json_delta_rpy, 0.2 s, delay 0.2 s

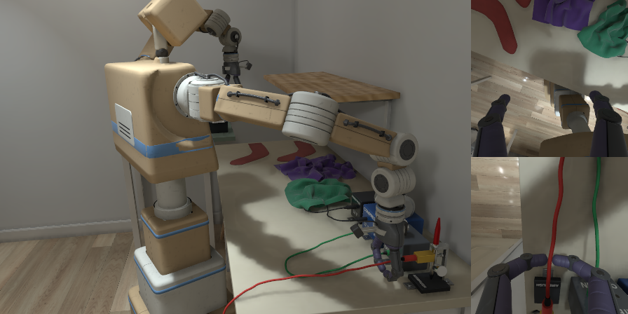R 281 -630 39, 0 0 -100, 42 91 0, 5, tips 0 -11 130, 0 11 130. L 344 159 343, 0 0 -100, 0 -100 0, 126, tips 0 75 146, 0 -74 147. Base. Camera -366 -1106 581, 47 83 -31, 86 -50 -5

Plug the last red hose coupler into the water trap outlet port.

{"right": {"position": {"x": -1.3, "y": 5.0, "z": 8.7}, "rotation": {"roll": 0.0, "pitch": 0.1, "yaw": -1.0}, "grip": 0.00, "thumb": {"thumb_x": 0.0, "thumb_y": 3.3, "thumb_z": 0.0}, "index": {"index_x": 0.0, "index_y": -3.6, "index_z": 0.0}}}
